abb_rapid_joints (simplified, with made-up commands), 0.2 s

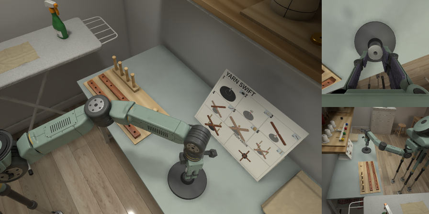R joints 17 102 90 61 79 96 -36, 661 -479 113, 0 -1 -100, -66 -75 0, 36. Torso joints 569. Base. Camera 322 -614 983, 46 39 -80, 65 -76 0
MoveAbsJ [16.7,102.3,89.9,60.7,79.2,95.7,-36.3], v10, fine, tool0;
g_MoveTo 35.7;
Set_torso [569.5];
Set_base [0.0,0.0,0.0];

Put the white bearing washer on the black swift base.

MoveAbsJ [16.5,102.1,90.0,61.0,79.4,95.3,-36.4], v20, fine, tool0;
g_MoveTo 1.0;
Set_base [0.0,-0.1,0.0];
